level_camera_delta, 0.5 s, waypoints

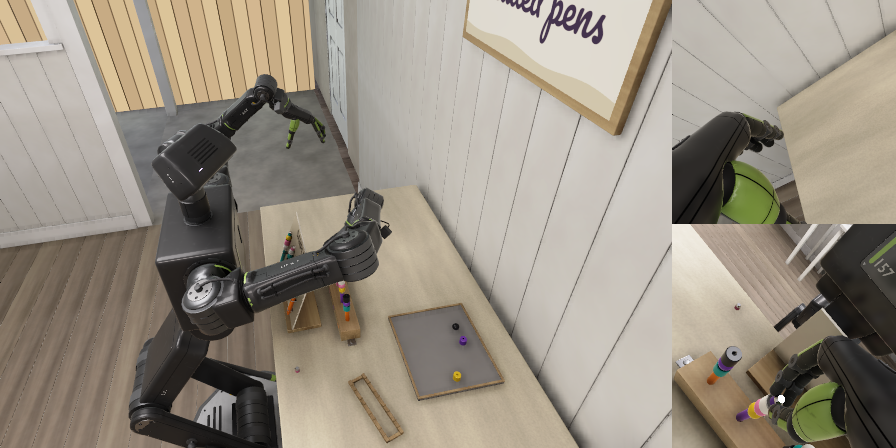R -24 882 896, 0 100 -1, -86 0 -52, 4, tips 15 38 124, 23 59 125, 6 55 125, -11 43 56, -22 42 51. L -132 688 1325, 0 100 0, -95 0 -30, 96, tips 15 12 123, 21 -106 124, 4 -106 125, -13 -107 122, -28 -104 102. Base. Camera 1035, -3 62 79, 100 5 0

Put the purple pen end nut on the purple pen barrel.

R502500497501621499496t501506498i499495498m500499500r500500500l500500500 L500500500500500500500t500500500 B500500500
